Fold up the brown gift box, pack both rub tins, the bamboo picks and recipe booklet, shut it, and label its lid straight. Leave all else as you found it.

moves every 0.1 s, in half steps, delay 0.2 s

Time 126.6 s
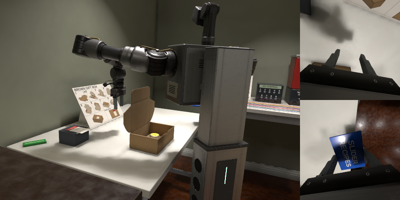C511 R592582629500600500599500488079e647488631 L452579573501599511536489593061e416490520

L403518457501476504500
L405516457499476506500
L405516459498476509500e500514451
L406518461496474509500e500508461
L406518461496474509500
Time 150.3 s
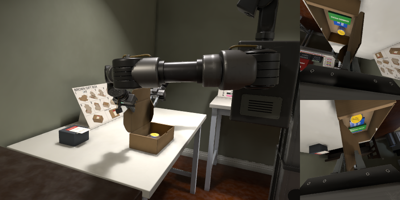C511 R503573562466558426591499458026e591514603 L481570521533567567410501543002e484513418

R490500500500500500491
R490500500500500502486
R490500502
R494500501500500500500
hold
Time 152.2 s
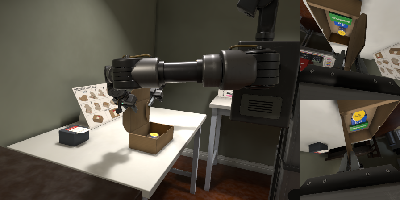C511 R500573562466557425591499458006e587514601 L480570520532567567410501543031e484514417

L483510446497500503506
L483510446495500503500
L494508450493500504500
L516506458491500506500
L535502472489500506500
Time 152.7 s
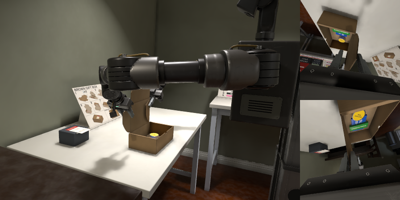C511 R500573562466557425591499458006e587514601 L476573506530571564409500542042e483513406

L548498484491500504500
L553498501494502501500
L553498517
L548498533e501500524
L540500545e502502538
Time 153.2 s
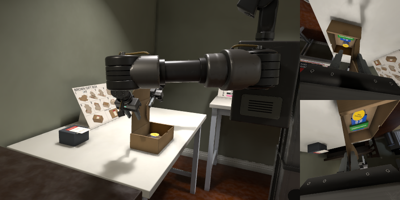C511 R500573562467557425591499460007e586514601 L486574501527577558409500542043e482512400

R505502495504504509500 L537504537500500502500e504504528
R518504488511504524500 L537512511502500508500
R531506483518502535500 L537520490501502512500
R537510482518502539500 L534524485501500514500
R535512482518502539500 L532530485501500514500
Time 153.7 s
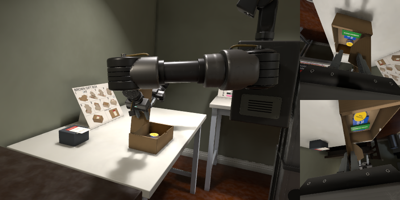C511 R503573561460557429590512458007e592516604 L496575507524578558409496542042e483513405

R533516483517500539500e573520517 L528532488501500512500
R533518483517500539500 L524532489499500513500
R533522483517500539500 L524536489499500515500
R532524485518500539500 L523538491501500514500
R530526486518500539500 L519540492501498514500
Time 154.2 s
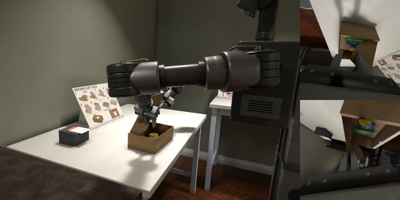C511 R512576556439550438578550463006e613522609 L504583503513580558411485542042e483517403

R528528486518500539500 L517542492499498515500
R526530488518498539500 L515544495499500515500e504522509
R519526492512500530500 L507520486496498511505
R509514496505500515500 L496474470489496504500
L489434466483496497510
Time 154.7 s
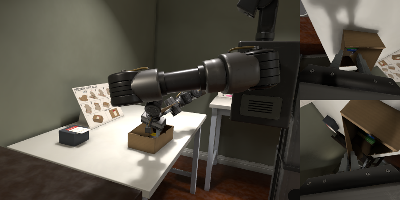C511 R519583553424535445555580475006e626530609 L509595501502582558413473541042e484524404

L490416473483498495500
L494408489482498494506
L500408502482498492500e504404536
L506412519482498492508
L512418538482498492500
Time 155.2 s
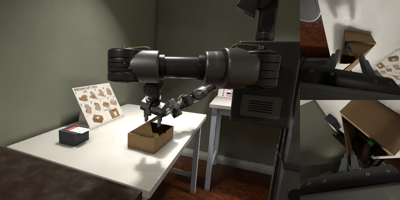C511 R520584553423533446552582476006e627532609 L507576495503589546411481542058e483507406

L519436559484498491500
L522460577488500490500
L524488585492500491492
L524508587494500493500
L527520588497500495486
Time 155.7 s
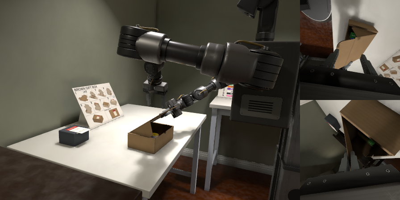C511 R520584553423533446552582476006e627532609 L511559510510594534410494543066e487489425

L526524586499500494500e541510585
L520520567499500496500
L509510533
hold
hold
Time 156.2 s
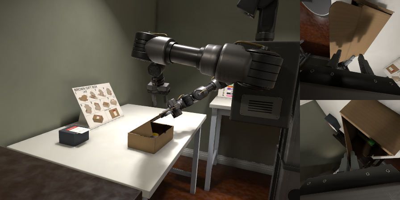C511 R520584553423533446552582476006e627532609 L518564530515594531410500543052e497491448

hold
hold
hold
hold
L502516498500504500518
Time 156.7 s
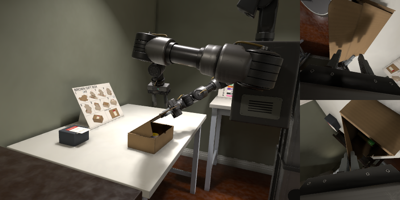C511 R520584553423533446552582476006e627532609 L518564530515594531410500543052e498492449

L503532495500508500528
L507542494
L511542494500502500523
L515544493
L512546491500502500496
